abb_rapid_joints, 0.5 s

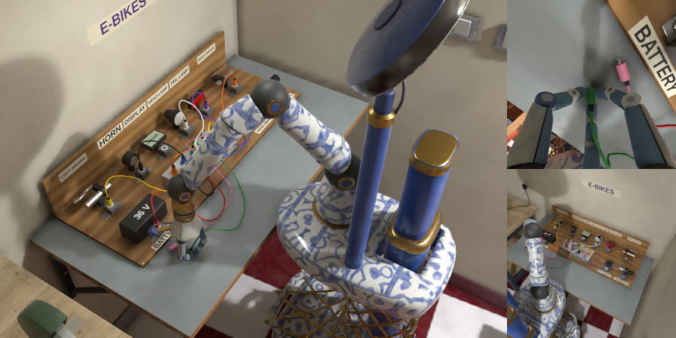R joints -32 33 20 105 -9 43 126, 356 356 24, -5 7 -100, 33 -94 -8, 17, tips 0 -18 146, 13 8 146, -14 8 146. Torso joints 505. Base. Camera -342 1078 1387, 38 -58 -72, -84 -54 -1
MoveAbsJ [-32.3,33.0,19.7,104.8,-8.7,42.7,126.1], vmax, fine, tool0;
g_MoveTo 16.6;
Set_thumb [0.0,-17.9,145.7];
Set_index [13.4,7.6,146.3];
Set_middle [-13.6,7.8,146.1];
Set_torso [504.9];
Set_base [0.0,0.0,0.0];

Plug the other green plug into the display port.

MoveAbsJ [-58.8,24.5,-3.5,121.3,-28.1,18.3,161.7], vmax, fine, tool0;
g_MoveTo 0.0;
Set_thumb [0.0,-13.2,145.1];
Set_index [7.8,4.8,145.1];
Set_middle [-8.1,4.8,144.8];
